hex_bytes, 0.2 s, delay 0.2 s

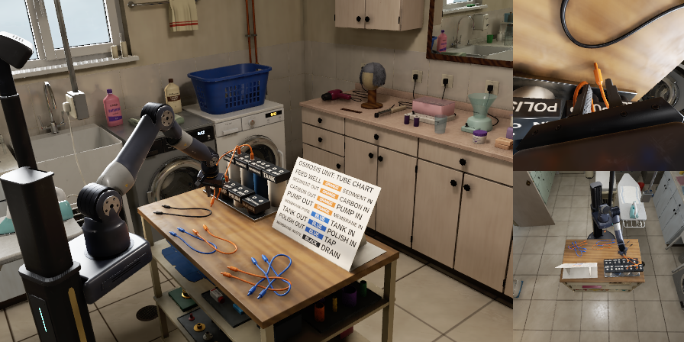R -249 879 1926, -4 93 36, -96 -13 24, 28. Base. Camera 935, -2 37 93, 100 6 0

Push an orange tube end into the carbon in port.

7FE7FE82B7F881480FFFF800800800
